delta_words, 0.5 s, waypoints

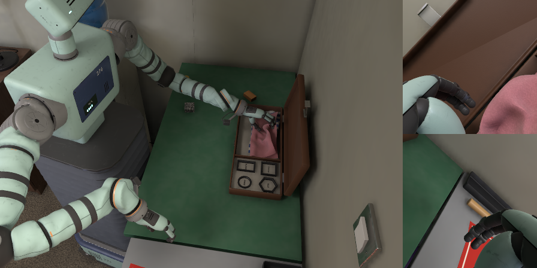R -133 903 424, 0 100 0, 92 0 -39, 44, tips 13 11 104, 18 68 105, 3 68 105. L 243 969 899, 54 83 -16, -79 56 25, 44, tips 13 -11 104, 18 -68 105, 4 -68 106. Base. Camera 1025, -1 75 67, 100 2 0

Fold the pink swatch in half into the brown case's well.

R right 0t500500500i501500500 L right 9 up 12 near 1 open 1t500500500i500500500m500500500 B500500500
